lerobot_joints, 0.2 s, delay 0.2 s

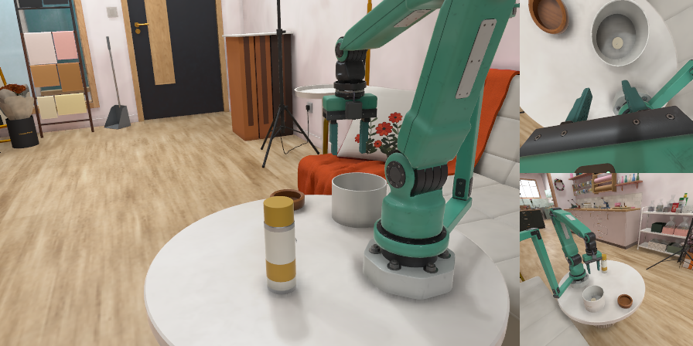R joints 28 -23 138 65 19, 190 -100 660, 1 0 -100, -73 -68 0, 55. Camera -251 732 931, 61 -72 -33, -77 -64 -5
{"j1.pos": 27.7, "j2.pos": -23.4, "j3.pos": 137.9, "j4.pos": 65.2, "j5.pos": 19.1, "grip.pos": 50}

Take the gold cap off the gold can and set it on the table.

{"j1.pos": 0.3, "j2.pos": -30.4, "j3.pos": 137.4, "j4.pos": 73.0, "j5.pos": 44.2, "grip.pos": 57}
